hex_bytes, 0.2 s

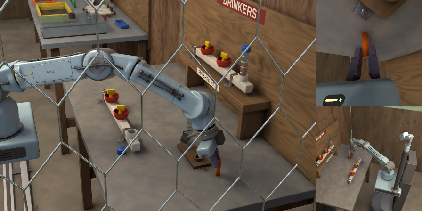R 194 737 1110, 35 92 -14, 35 0 94, 14. Base. Camera 787, 1 44 90, 100 -1 0

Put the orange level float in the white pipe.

81681C6E080B80181BDBD800800800
